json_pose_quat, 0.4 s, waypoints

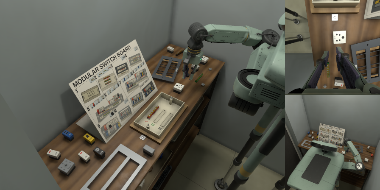R 524 -112 893, 0 0 -100, 100 0 0, 22. Base. Camera 235 741 1566, 41 -60 -69, -82 -57 1
{"arm": {"position": [0.524, -0.112, 0.893], "rotation": [0.001, -0.709, -0.705, -0.003], "gripper": 0.022}, "base": [0.000, 0.000, 0.000]}

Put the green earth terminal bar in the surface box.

{"arm": {"position": [0.502, -0.237, 0.880], "rotation": [-0.001, -0.709, -0.705, 0.001]}}
